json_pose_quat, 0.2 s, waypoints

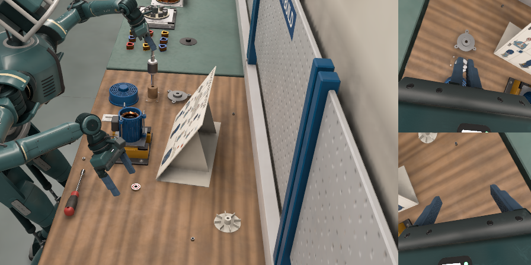R 429 -403 183, 48 -15 -86, -30 -96 0, 100. L 451 390 249, 49 8 -87, 15 -99 0, 8. Base. Camera 616 -1591 1211, 2 82 -57, 100 1 6
{"right": {"position": [0.429, -0.403, 0.183], "rotation": [0.039, 0.955, -0.145, 0.257], "gripper": 0.100}, "left": {"position": [0.451, 0.390, 0.249], "rotation": [0.020, -0.964, -0.073, -0.254], "gripper": 0.008}, "base": [0.000, 0.000, 0.000]}

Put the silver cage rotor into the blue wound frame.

{"right": {"rotation": [0.038, 0.955, -0.145, 0.257]}, "left": {"position": [0.448, 0.368, 0.286], "rotation": [0.009, -0.964, -0.033, -0.262], "gripper": 0.000}}
